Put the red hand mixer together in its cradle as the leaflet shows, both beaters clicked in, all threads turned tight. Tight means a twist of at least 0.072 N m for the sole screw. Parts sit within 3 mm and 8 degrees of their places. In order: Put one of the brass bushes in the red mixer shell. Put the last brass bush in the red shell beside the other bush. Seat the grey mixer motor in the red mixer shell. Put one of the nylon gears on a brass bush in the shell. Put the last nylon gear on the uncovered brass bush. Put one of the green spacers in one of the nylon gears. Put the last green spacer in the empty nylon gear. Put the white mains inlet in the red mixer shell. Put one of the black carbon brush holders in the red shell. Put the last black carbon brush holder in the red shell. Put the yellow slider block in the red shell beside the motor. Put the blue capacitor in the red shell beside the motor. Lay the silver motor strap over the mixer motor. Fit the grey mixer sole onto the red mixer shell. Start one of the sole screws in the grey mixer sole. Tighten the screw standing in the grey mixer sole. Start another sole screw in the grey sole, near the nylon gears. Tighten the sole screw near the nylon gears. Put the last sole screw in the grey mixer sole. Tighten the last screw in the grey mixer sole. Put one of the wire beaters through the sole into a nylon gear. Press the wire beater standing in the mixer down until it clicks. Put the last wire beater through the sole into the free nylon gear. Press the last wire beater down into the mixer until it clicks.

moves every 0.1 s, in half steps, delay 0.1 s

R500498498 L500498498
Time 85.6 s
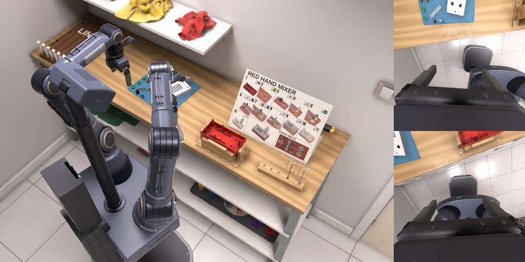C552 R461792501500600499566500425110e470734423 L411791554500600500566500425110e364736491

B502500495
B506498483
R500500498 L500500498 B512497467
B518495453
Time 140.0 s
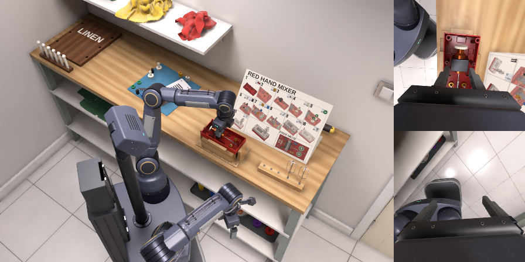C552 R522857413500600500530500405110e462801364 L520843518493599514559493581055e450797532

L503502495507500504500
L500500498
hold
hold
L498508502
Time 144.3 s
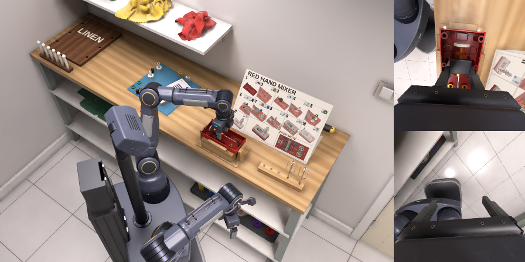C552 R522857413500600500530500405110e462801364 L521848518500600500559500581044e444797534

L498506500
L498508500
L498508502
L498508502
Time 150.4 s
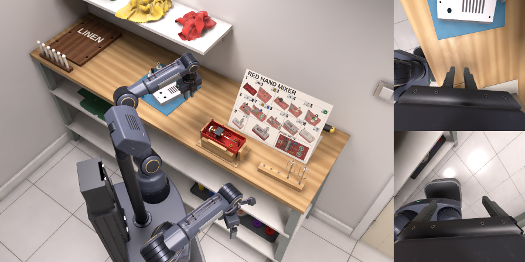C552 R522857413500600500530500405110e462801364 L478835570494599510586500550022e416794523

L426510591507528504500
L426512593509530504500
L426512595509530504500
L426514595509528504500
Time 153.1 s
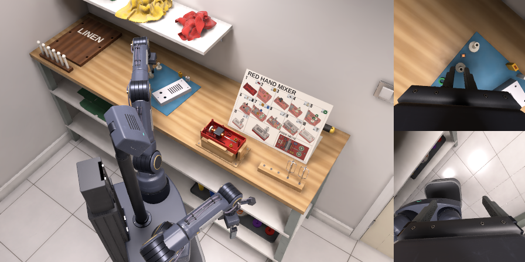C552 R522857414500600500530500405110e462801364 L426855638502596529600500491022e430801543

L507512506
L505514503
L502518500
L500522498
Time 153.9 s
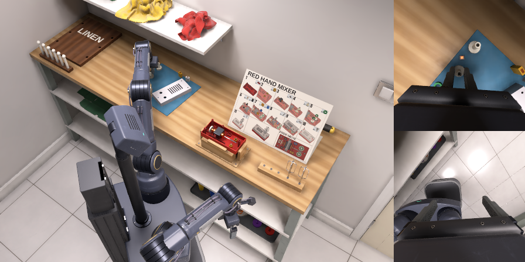C552 R522857414500600500530500405110e462801364 L427863639502596529600500491022e431801544

hold
L500498500500498500488
hold
L498498498
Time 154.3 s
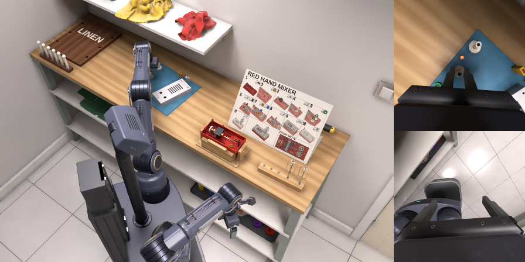C552 R522857414500600500530500405110e462801364 L427863639502596529600500492021e431801544

hold
L498498498502500500497
hold
L500498498500500498497
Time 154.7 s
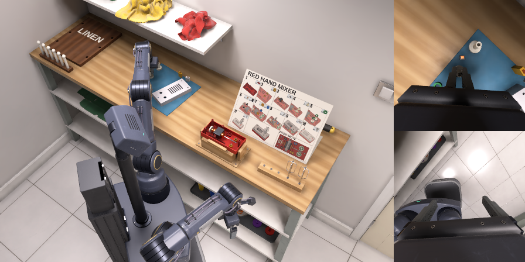C552 R522857414500600500530500405110e462801364 L427863639502595530600500492012e431801543

hold
L498498500500500500500
L500496500
L501480496
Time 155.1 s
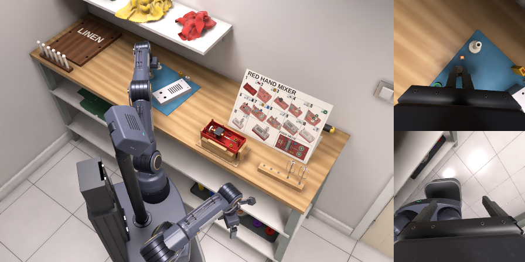C552 R522857414500600500530500405110e462801364 L427863639503595530600500492012e431801544

L506462489500502500500
L525446468
L548438446500502500500
L564440425500504500500
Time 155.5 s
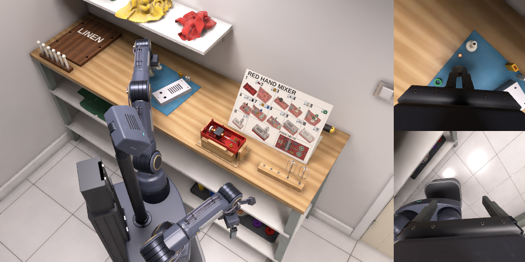C552 R522857414500600500530500405110e462801364 L431854634503595530600500491012e429798537

L572452417500504500500
L578458410500506500500
L578464410498506500500
L580468410498506500500
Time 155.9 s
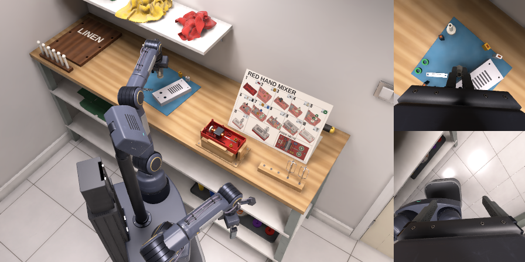C552 R522857414500600500530500405110e462801364 L447844616504595530599500487012e419794524

L580474410500506500500
L580476408500506500500
L580478410498506500500
L582480408498506500500
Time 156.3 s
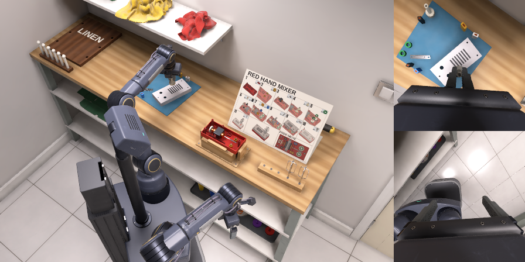C552 R522857413500600500530500405110e462801364 L465838596505595530599501483012e412794519

L582482408498508500500
L582484408498508500500
L580486408498508500500
L580488408500508500500
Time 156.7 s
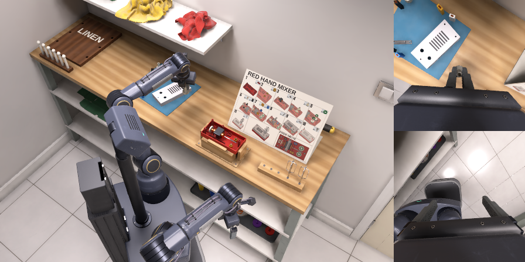C552 R522857413500600500530500405110e462801364 L483834576506595529597501478012e413794522

L582488408500506498500
L580490410498506498500
L582492407498508500500
L582494408
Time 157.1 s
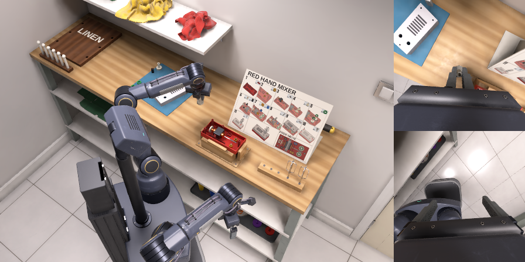C552 R522857413500600500530500405110e462801364 L501832556508595529596500473012e423795528

L580496410500506500500
L580498408500506500500
L580502408498506498500
L580508410498506498500
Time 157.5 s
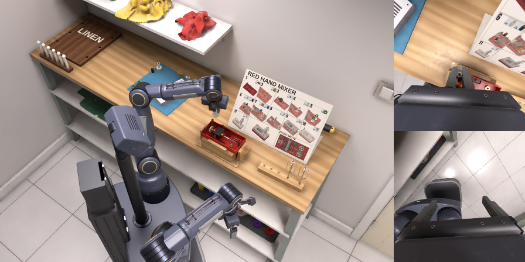C552 R522857413500600500530500405110e462801363 L519831535509595529595501469012e442796533

L577514412e599518494
L564522425500504500500e586518491
L548530443
L527532469
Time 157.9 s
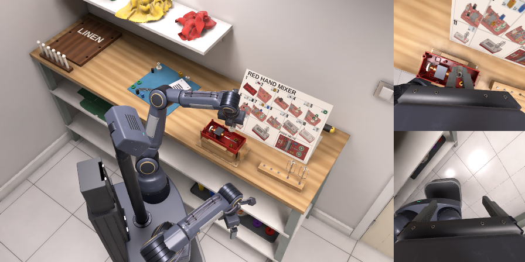C552 R522857413500600500530500405110e462801363 L534835518510595528594501466012e460800531

L511530488
L500518500
hold
hold
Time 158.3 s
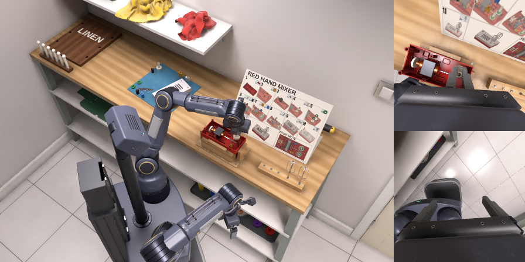C552 R522857413500600500530500405110e462801363 L537841515510595528594500465012e461800531

hold
hold
hold
L496498501
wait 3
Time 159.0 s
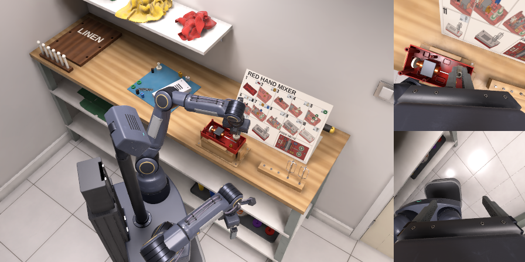C552 R522857413500600500530500405110e462801363 L537841515510595528594500465012e461800531

L496500501
hold
hold
L498502500
L498504500
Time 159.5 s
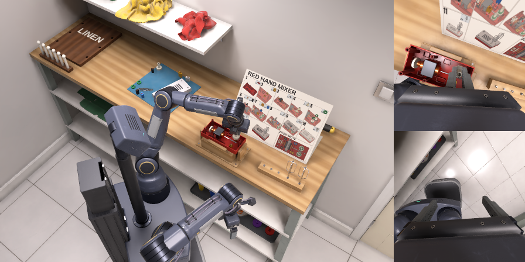C552 R522857413500600500530500405110e462801363 L536841515510595528594500465012e461800531

L498504500
L498504500
L498506500
L498508502
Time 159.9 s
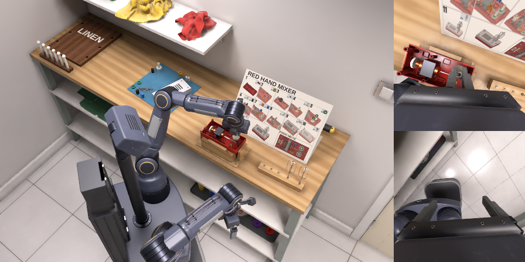C552 R522857413500600500530500405110e462801363 L537842515510595528594500465012e461800531

L498508502
L498506500
L498504500
L498502500
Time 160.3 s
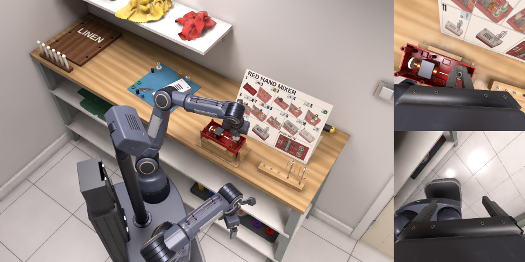C552 R522857413500600500530500405110e462801363 L537844515510595528594500465012e460800531

hold
hold
L498498502500500500506
hold
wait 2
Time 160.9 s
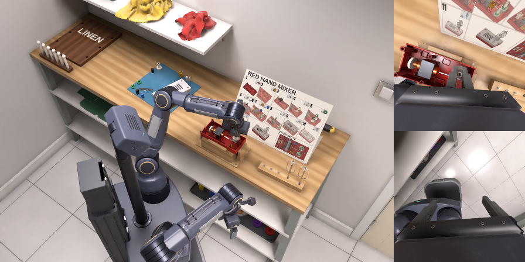C552 R522857413500600500530500405110e462801363 L537844515510596528594500465018e460800531

L498496500
L498482500
L498464500
L493450503500500498500
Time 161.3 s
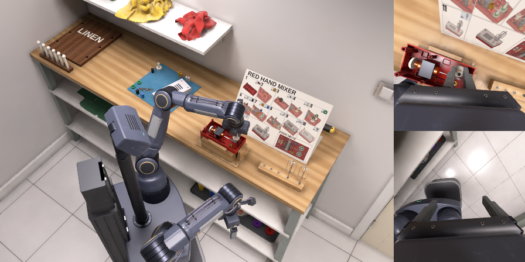C552 R522857413500600500530500405110e462801363 L536842515510596528594500465018e461800531

L488446510
L474466527502500498500
L460492547503500496500
L445514568505500497500
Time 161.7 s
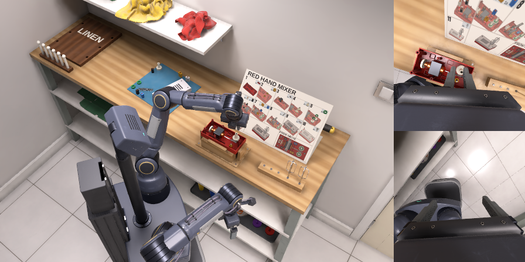C552 R522857413500600500530500405110e462801363 L533833519511595529594499465018e454798531

L434526585507500497500
L428528594507500497500
L428524595507500497503
L431522596507500497500
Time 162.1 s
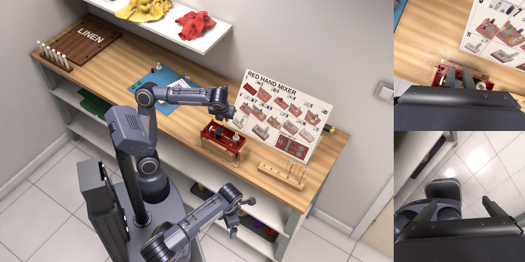C552 R522857413500600500530500405110e462800364 L519839538514593533594498465018e432795532

L431518598507500497500
L429514600509500496500
L431510598509500496500
L431510598509498496500
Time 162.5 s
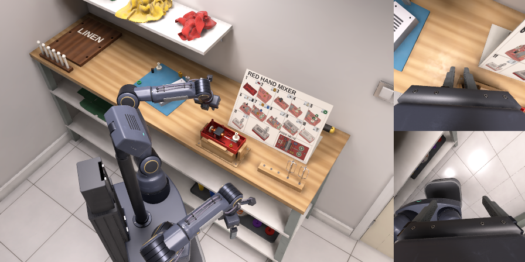C552 R522857413500600500530500405110e462800364 L504843560517591538594498465021e416794524

L430508602511498496500
L430506602511500496500
L431504598509500496500
L431504600509500496500
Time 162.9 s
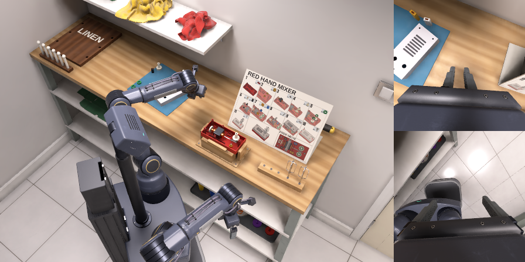C552 R522857413500600500530500405110e462800364 L489845582519587545594497465021e409795518

L433504599511500496500
L431504600511498498500
L431502598509498498500
L431504600509500496500
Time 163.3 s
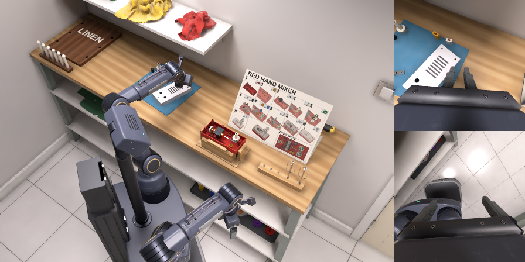C552 R522857413500600500530500405110e462801364 L474846604521584551594497466021e410794517

L431504596509500496500
L430506594507500497500
L429508596506500499500
L429510596
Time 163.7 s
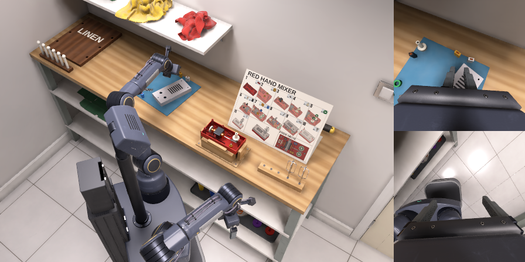C552 R522857413500600500530500405110e462801364 L459847626523580555594496465021e417794523

L428514595
L429518590498500502500
L430522582491500504500
L444522562484500509500e549546592
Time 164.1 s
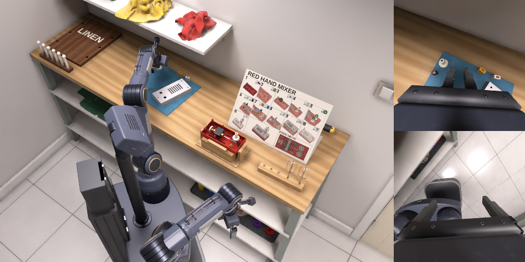C552 R522857414500600500530500405110e462801363 L443851646522581554594497466021e433798539

L459522541479500514500
L476520518482500511500
L493514503489500506500
L498506498
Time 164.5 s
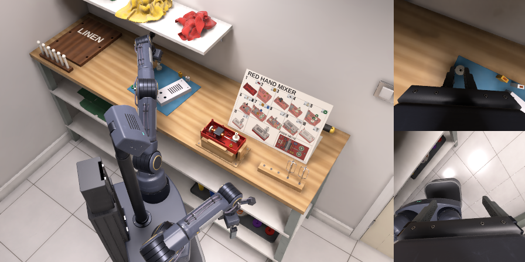C552 R522857414500600500530500405110e462800364 L436856654516589542594499465021e437807552

hold
hold
hold
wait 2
L501496496
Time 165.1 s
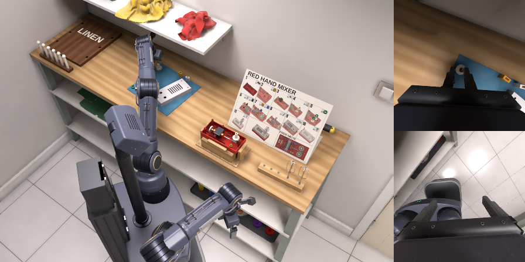C552 R522857414500600500530500405110e462800364 L436857654515590541594500466021e437807552

hold
hold
L498498498
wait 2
L504500503
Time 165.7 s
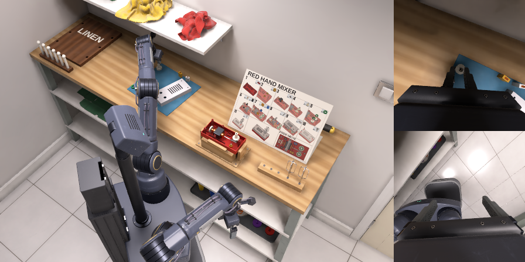C552 R522857414500600500530500405110e462800364 L436856653515590541594500466021e437806552

L507502506
L509504506
L505508503
L502516500
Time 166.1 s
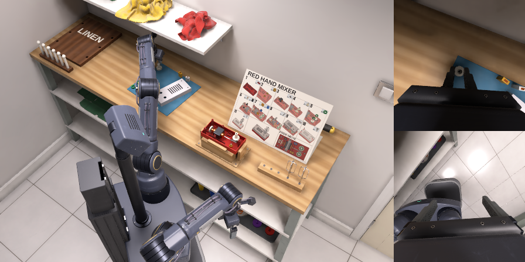C552 R522857414500600500530500405110e462800364 L438858655515590541594500466021e438807553

L500520498
L500518498
L498514498
L498508498
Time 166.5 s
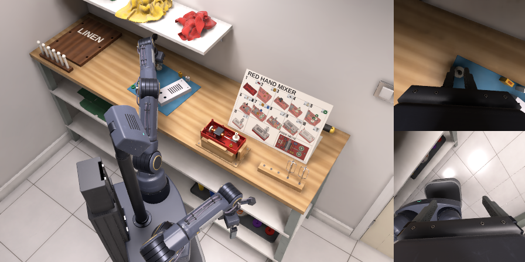C552 R522857414500600500530500405110e462800364 L438862655515590541594500466021e438807553

hold
hold
L500498498500498502489
hold
L500498500500500500500
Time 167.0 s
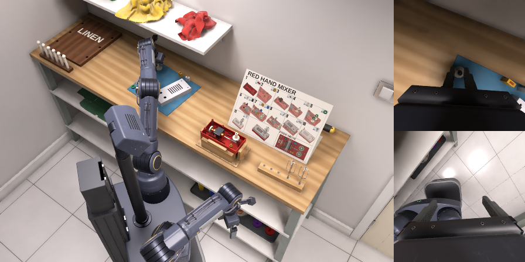C552 R522857414500600500530500405110e462800364 L438862655514590541594501466020e439807553

L498498500
L498498498500500500496
hold
hold
hold
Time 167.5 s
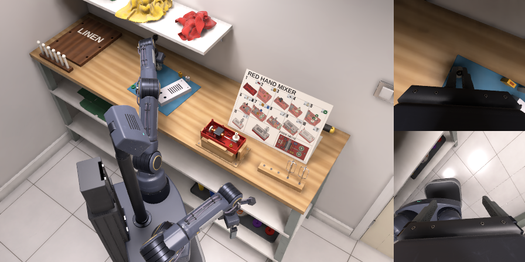C552 R522857414500600500530500405110e462800364 L438862655514590541594501466012e439808553

L501488494
L503476486
L511468464
L521468439
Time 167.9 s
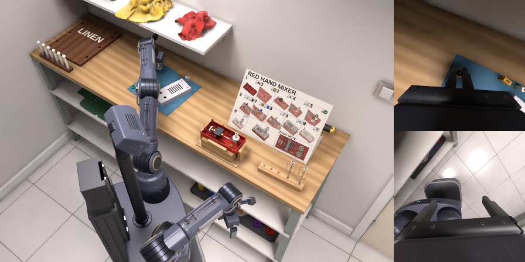C552 R522857414500600500530500405110e462800364 L439859651514590541594501466012e438805549

L532462413
L540460396
L545460391
L548462393
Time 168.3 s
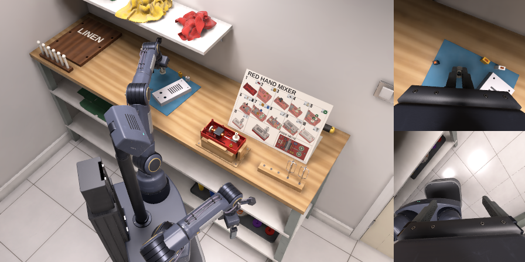C552 R522857413500600500530500405110e462800364 L447851631514590541594501466012e425795530

L552462394
L554464395498500500500
L558466394
L560466394
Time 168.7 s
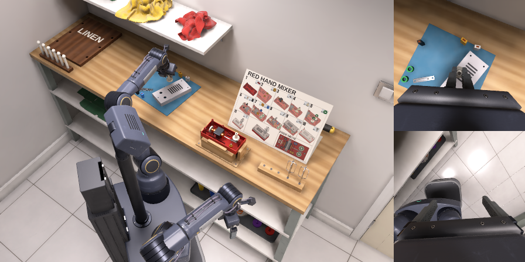C552 R522857413500600500530500405110e462800364 L459843608514590541594500466012e407795519

L562468396
L566470397
L568472397
L568474397498502500500
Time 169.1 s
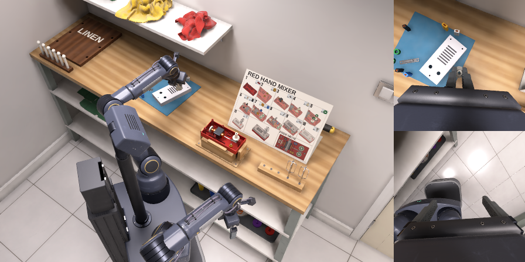C552 R522857413500600500530500405110e462800364 L473836585514590542594501466012e402796516

L569476400
L571478400
L574480399
L573482401
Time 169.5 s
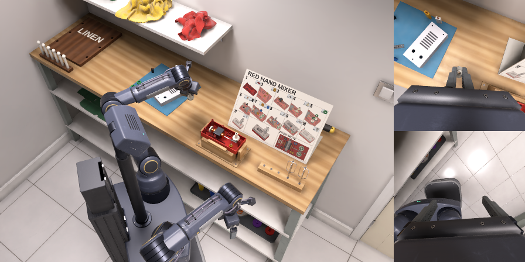C552 R522857413500600500530500405110e462800364 L488831563515590541594500466012e406796520

L575484401
L575486401
L572490405
L572494405
